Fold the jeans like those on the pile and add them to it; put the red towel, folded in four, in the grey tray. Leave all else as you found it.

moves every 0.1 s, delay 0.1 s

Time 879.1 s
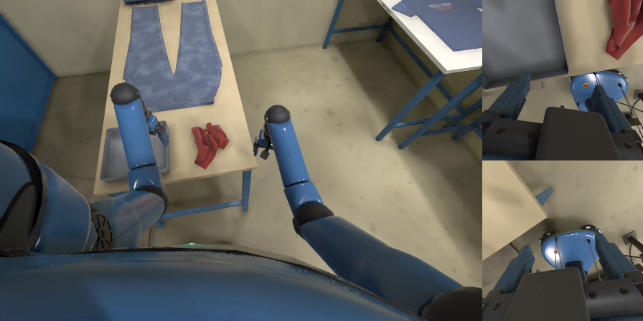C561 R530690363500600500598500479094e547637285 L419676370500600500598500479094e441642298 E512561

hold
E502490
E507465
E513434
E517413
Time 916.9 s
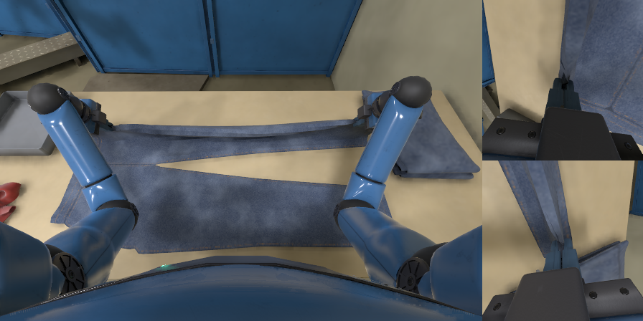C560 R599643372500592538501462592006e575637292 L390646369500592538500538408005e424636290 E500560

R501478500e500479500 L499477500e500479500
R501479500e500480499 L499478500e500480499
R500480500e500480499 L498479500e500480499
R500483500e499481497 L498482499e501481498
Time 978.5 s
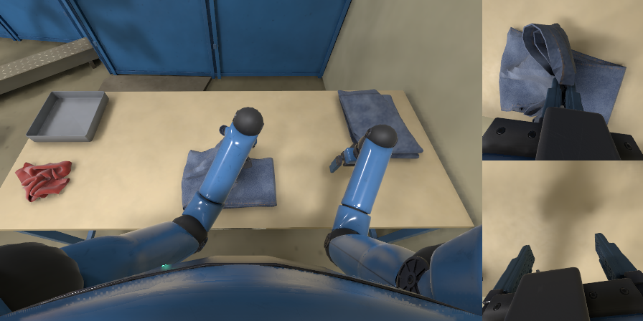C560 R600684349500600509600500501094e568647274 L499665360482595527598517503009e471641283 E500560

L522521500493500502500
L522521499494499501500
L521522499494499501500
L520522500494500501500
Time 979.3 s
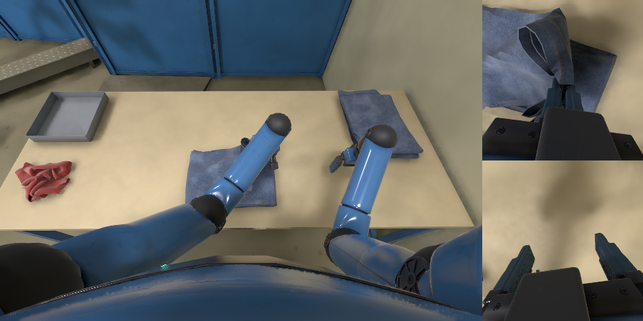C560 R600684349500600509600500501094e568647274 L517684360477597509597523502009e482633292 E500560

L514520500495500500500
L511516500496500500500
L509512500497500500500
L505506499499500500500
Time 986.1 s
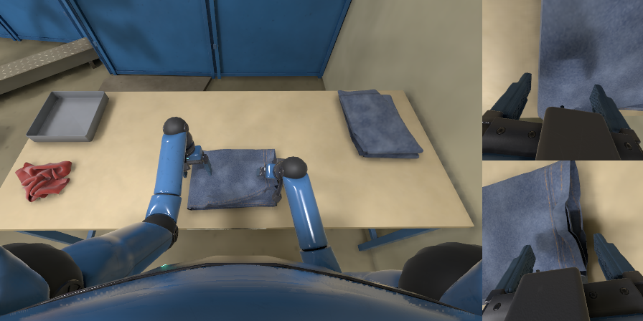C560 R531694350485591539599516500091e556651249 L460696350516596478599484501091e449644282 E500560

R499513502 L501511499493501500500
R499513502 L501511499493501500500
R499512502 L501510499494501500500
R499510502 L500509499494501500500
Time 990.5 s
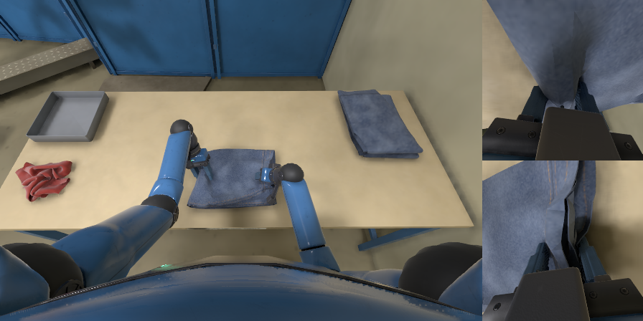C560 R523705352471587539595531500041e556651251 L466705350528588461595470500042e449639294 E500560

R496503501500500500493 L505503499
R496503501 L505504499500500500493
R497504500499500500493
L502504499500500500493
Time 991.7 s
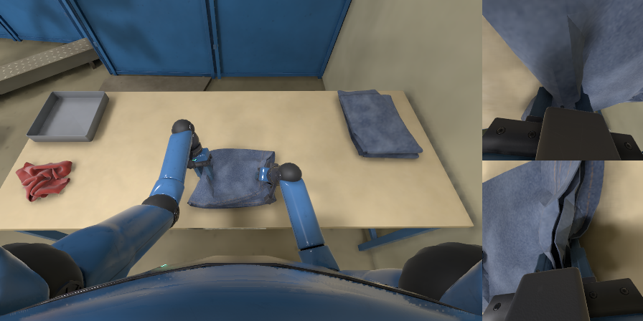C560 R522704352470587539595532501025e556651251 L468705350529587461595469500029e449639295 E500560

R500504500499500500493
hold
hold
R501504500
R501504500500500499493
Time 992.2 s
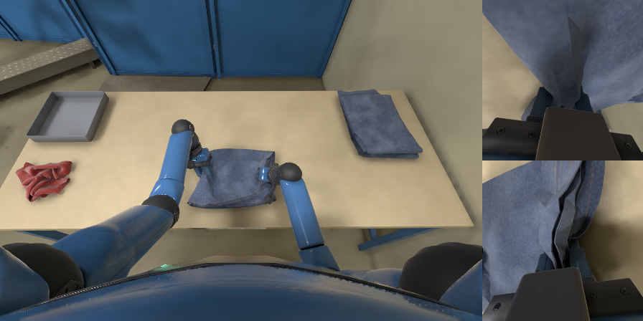C560 R522704352470587539594533501023e556651251 L468705350529587461595469500029e449639294 E500560

hold
hold
R500504500
R500504500499500499493
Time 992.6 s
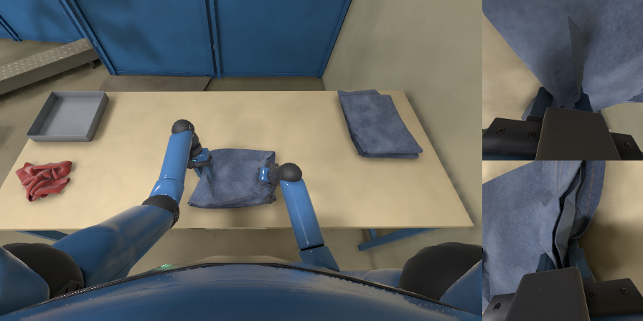C560 R522704352470587540595533501021e556651251 L468705350529587461595469500029e449639294 E500560

R501504500
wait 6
R500504500 L501504499
R498503500 L503503499
R497502500 L505501499
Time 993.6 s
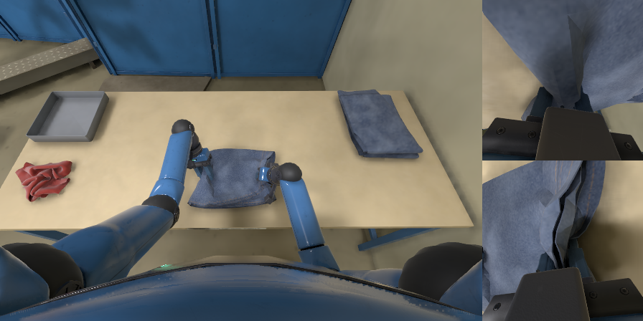C560 R522704352470587539595532501020e556651251 L468705350529587461595469500029e449639294 E500560

R495501500499500499500 L506500499500500500500
R494500500 L506500499
R494499500 L506500499
R494498500499500500500 L506499499
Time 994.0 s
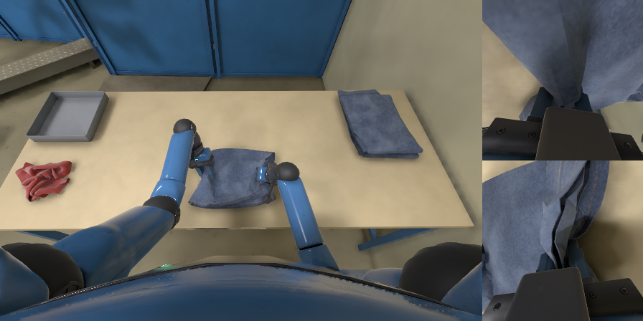C560 R520703352471588539595531501020e556651252 L470704349529588461595469500028e450639293 E500560

hold
R498500500500500500492 L503501499500500500492
L502501499
hold
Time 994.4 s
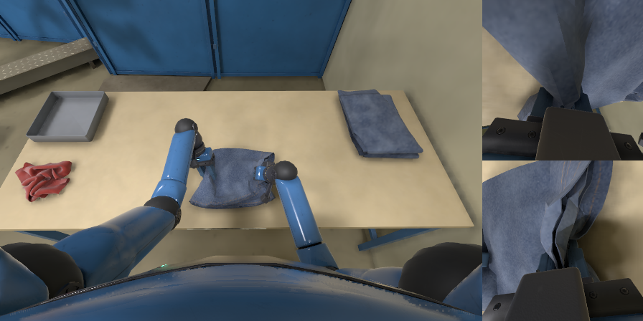C560 R519703352472588538595531500020e555651252 L471703349528588461595469500027e451639293 E500560

hold
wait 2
R499500500 L501500500
R499495500e500494500 L501495500e500494500
R499487500e500485500 L501487499e500485500
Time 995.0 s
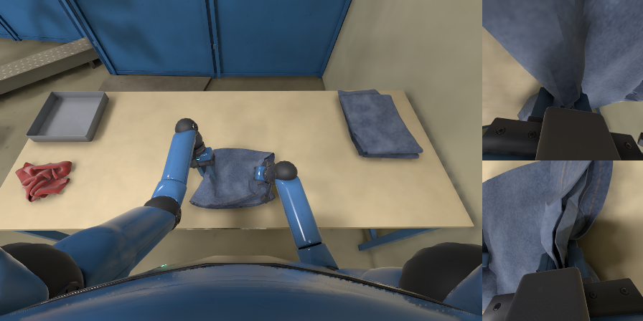C560 R519702352472588538595531500019e555651252 L471703349528588461595469500027e451640293 E500560

R499479500e500479500 L501480499e500479499
R499473499e500478500 L501474499e500479499
R500472499e500479500 L500473499e500479500
R500477499e500479500 L500477500e500479501
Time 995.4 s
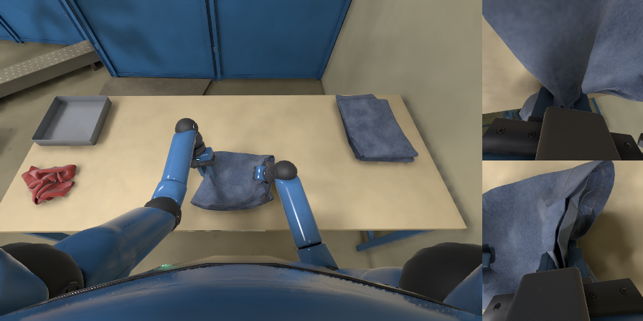C560 R518701351471588538595531500018e555652252 L472702349528588461595469500026e451641292 E500560

R500480500e500479500 L500479500e500479501
R500479500e500480500 L500478500e500479501
R501478500e500480500 L499478500e500479501
R501481499e500480500 L499481500e500479501
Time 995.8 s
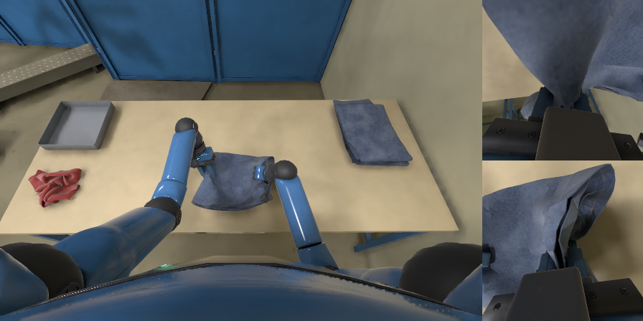C560 R518701351471588538595531500018e555652251 L472702349529588461595469500026e451641292 E500560

R500487499e500481500 L500486499e500480502
R500494499
hold
L499499500
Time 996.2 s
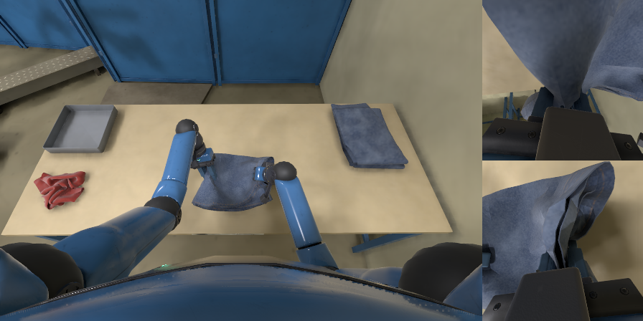C560 R518703352471588538595531500018e555651252 L472704349529588461595469500026e451639293 E500560

hold
hold
hold
hold
hold
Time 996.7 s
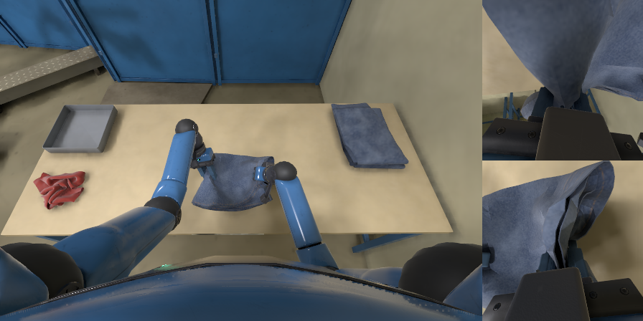C560 R518703351471588538595531500018e555651252 L472704349529588461595469500026e451639293 E500560

hold
L500499500
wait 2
R505498501500499500500 L504498499500498500500
R510497503500497500500 L510497498500497500500
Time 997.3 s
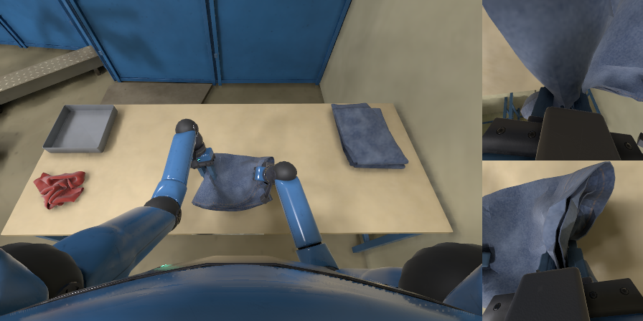C560 R518703351471588538595531500018e555651252 L472704349529588461595469501026e451639293 E500560

R515496506500496500500 L515496498499496499500
R519496508501495500500 L518495499499494499500
R522495509501493500500 L521494499500493500500
R523494510501492500500 L524494498500493500500
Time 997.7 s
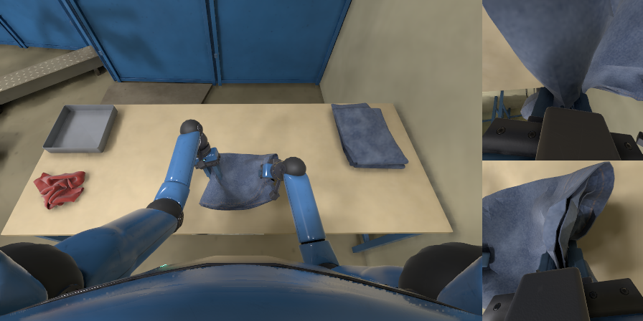C560 R527702355468588536595531509018e555651255 L480702348532587464595469509026e453640291 E500560

R523494510500492500500 L525493497500493499500
R523494510500492500500 L525493497499492499500
R523493511501492500500 L525493498499492499500
R523492511501492500500 L526492498499492499500
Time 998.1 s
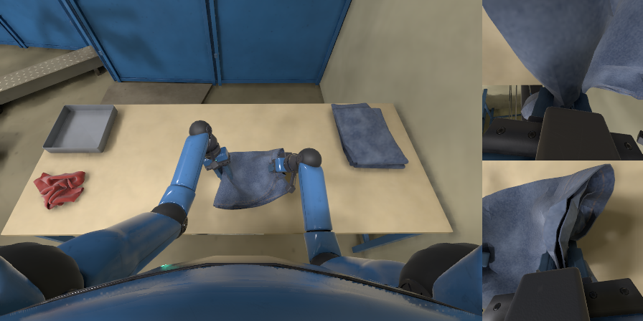C560 R537700360463587532593532521018e557650261 L491700347537587467593469520026e456641288 E500560

R523491510500492500500 L527491498500491500500
R523491510500492500500 L526491497500491500500
R523491511500492500500 L526491497499492499500
R522491511500491500500 L526491497499492499500
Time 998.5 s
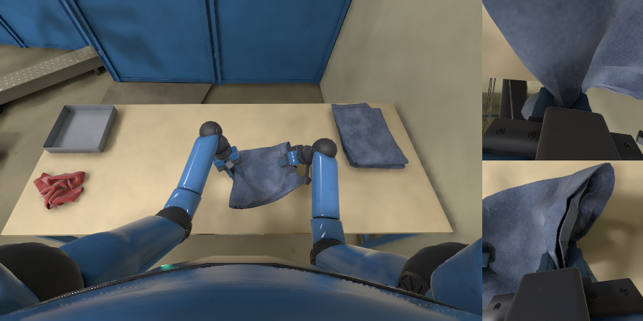C560 R547697365459587527589532532018e559648270 L503697347541587471589469532026e458642286 E500560

R521491510500491499500 L526491497500491499500
R520490510500491499500 L526491497500491499500
R519490510500492500500 L526490498499492499500
R519489510501492500500 L526489498499492500500
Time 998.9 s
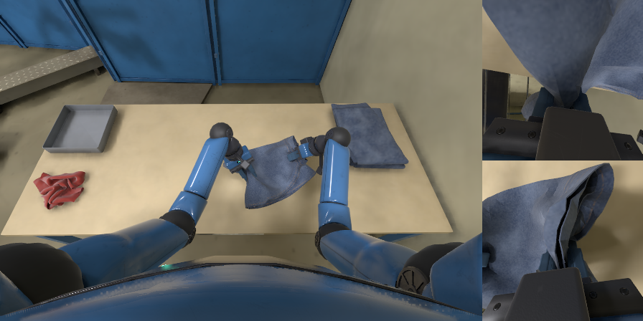C560 R555693369457588522585532542018e562646277 L513694346544586476585468542025e460643284 E500560

R519489510501491500500 L525489497500491500500
R519489510500491500500 L525489497500491499500
R518489509500491500500 L525489497500491499500
R517489509501491500500 L525489498500491499500
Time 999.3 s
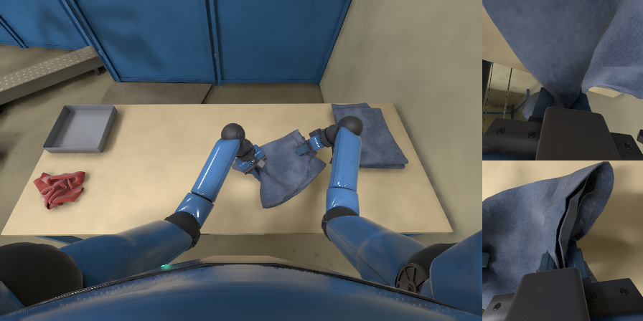C560 R564689374454587515578532554017e568641289 L526689345547586483578469555025e464643283 E500560

R516489509501491500500 L525489497499491499500
R516488509500491499500 L525488498499491499500
R515488509500491499500 L525488498500491499500
R514488509500490500500 L525488498500491499492
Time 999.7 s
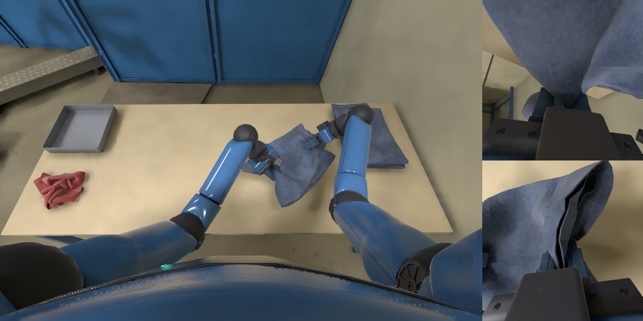C560 R570685378453588510571532563017e572637295 L536685344550586488570469564025e467642282 E500560

R514487509501490500500 L524488497500491499500
R514486508501491500500 L524487497500491499500
R512487508500491500500 L524487497500491500500
R511487508500490500500 L524487497499491500500
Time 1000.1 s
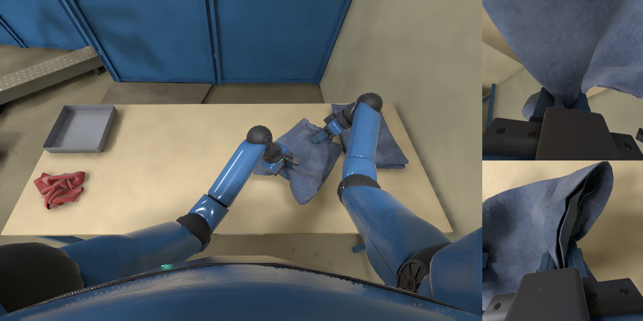C560 R576680382451587502560532573017e577627306 L548680343551586495560468574024e472641281 E500560

R511486507501490500500 L524486498499490499500
R510486507501490500500 L523486498500490499493
R509486507500490500500 L522486498500490499500
R508485507500490500500 L522486498500490499500
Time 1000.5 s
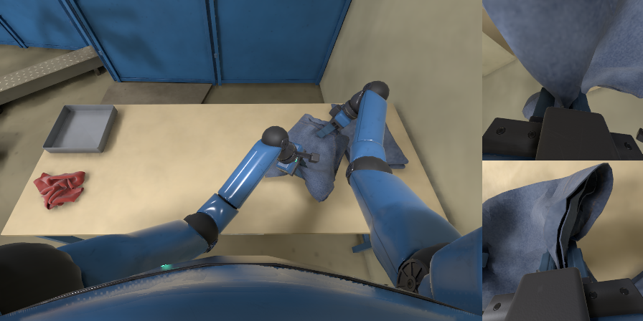C560 R580675385452587496550532581017e580621312 L557675343552585502549469581024e476640282 E500560

R506485506500490500492 L521486498500490499500
R505485505500490500500 L520486497500490499500
R503485504501490500500 L518485497500491499500
R502485504501490500500 L516485498500491499500
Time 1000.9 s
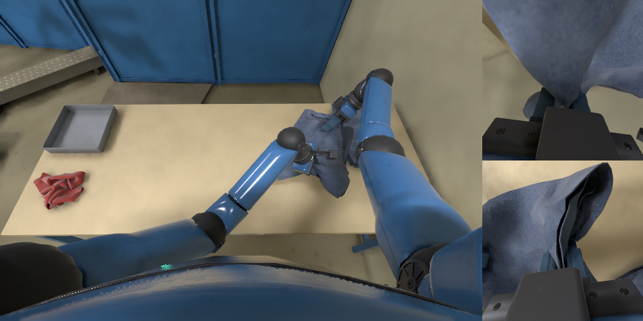C560 R583669388453587487536532588016e583608321 L568669342552585510535468588023e482638281 E500560

R500486503500490500500 L514486498500491499500
R499487503500491500500 L512487498500492499500
R498490502501493500500 L509489499500493499500
R498491501501495500500 L506492499500495499500
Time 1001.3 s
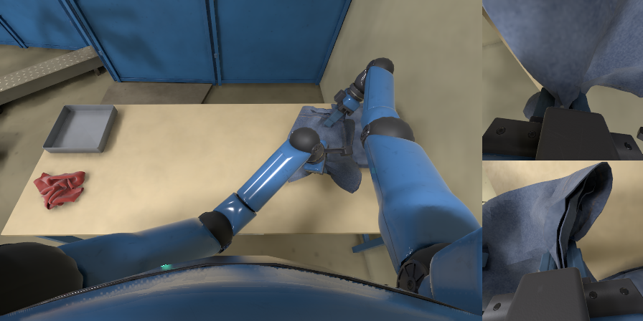C560 R583664390455587482524532592016e583599326 L573664342551585516523468592023e486636281 E500560

R499494500500497500500 L503495498
L501497498500499500500
hold
L499498499
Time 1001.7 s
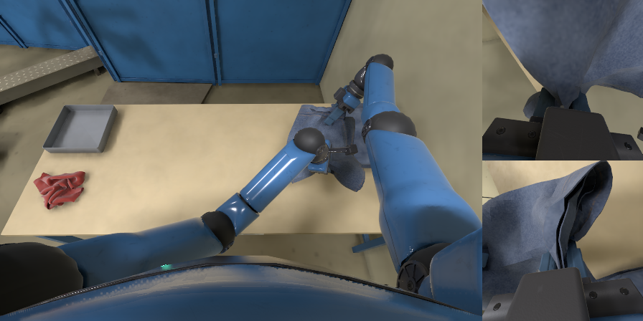C560 R583663390456588481522532592016e583597327 L574663342550585517521469593023e487635281 E500560

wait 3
L498498498
hold
hold
L500498499
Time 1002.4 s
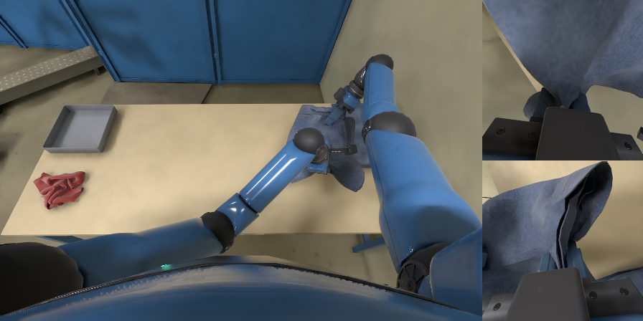C560 R583663390456588481522532592016e583598327 L574663342550585517521469593023e486636281 E500560

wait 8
B500497501
B502491503
B504483505
B506476507
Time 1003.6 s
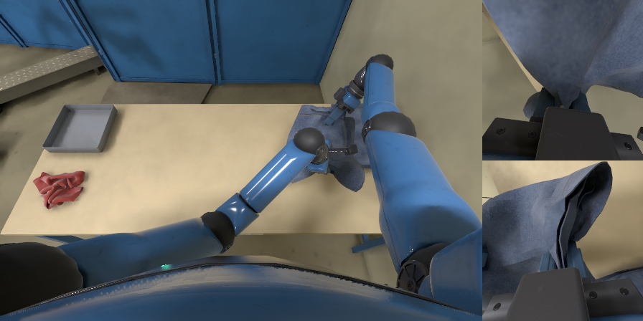C560 R583663390456588481522532592016e584598327 L575663342551585517521469592023e488636281 E500560

B508469509
B510462510
B511456512
B512451514
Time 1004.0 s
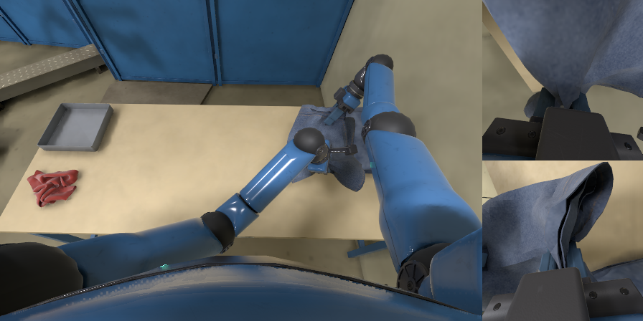C560 R583663390456588481522532592016e586598328 L574663342550585517521469592023e489636282 E500560

B513447516
B514443517
B516440518
B517438518
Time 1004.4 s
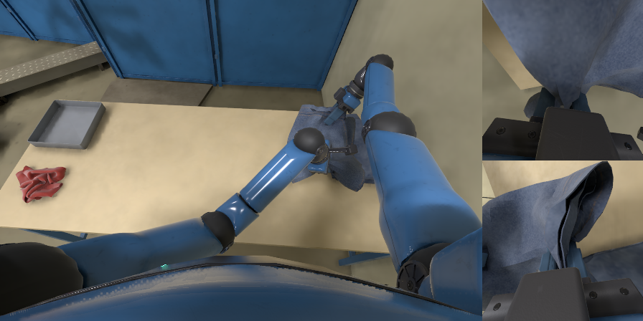C560 R583663390456588481522532592016e584598327 L574663342550585517521469592023e487636281 E500560

B516437518
B516436518
B516436519
B516438518
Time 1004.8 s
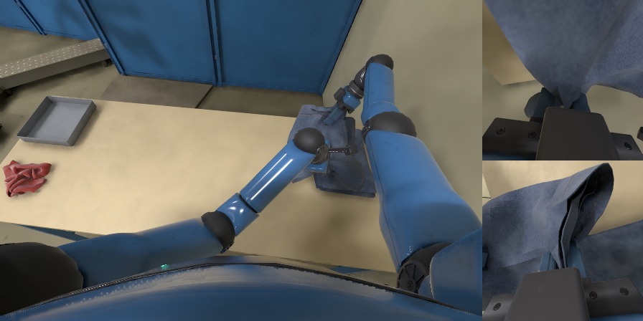C560 R583663390456587481522532592016e586598328 L574663342550585517521469593023e489636282 E500560

B515440517
B515444516
B514448516
B512452514
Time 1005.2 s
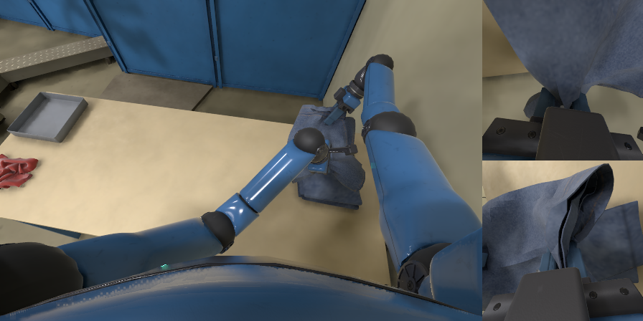C560 R583663390456587481522532592016e585598328 L574663342550585517522469592023e488636282 E500560

B510458512
B509464510
B507471509
B505478507
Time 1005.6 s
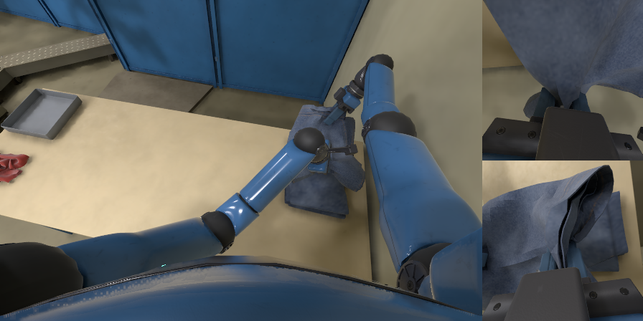C560 R583664390455587480522532592016e582598326 L574663342550585517522469593023e486636281 E500560

B504485505
B502492502
hold
hold
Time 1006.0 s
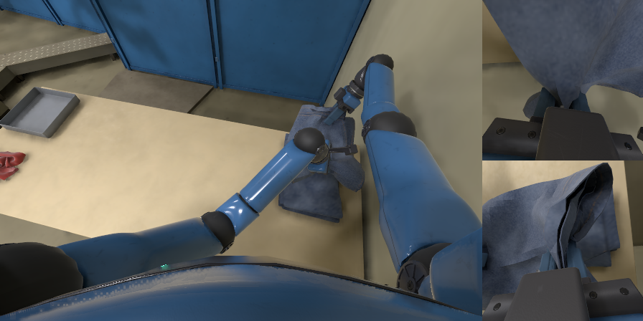C560 R583664390456587480522532592016e582598326 L574663342550585517522469593023e486636281 E500560

hold
hold
hold
hold
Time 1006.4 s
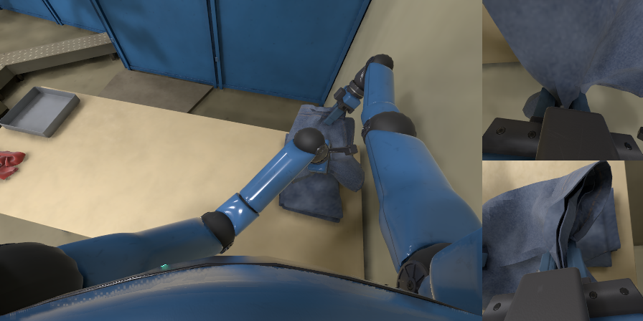C560 R583663390456588481522532592016e584598327 L574663342550585517521469592023e487636281 E500560

hold
hold
hold
R499498499500500500500
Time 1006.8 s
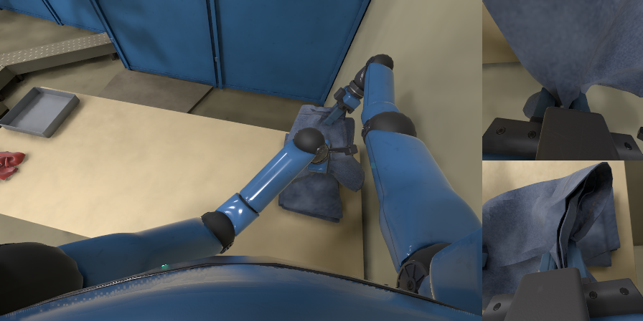C560 R583663390456587480522532592016e583598327 L574663342550585517522469593023e486636281 E500560

R499500499 L499500499
R500504499e500507499 L500504499e500506500
R500509499e500514499 L500510499e500512500
R500515500e500518500 L500515499e500517500
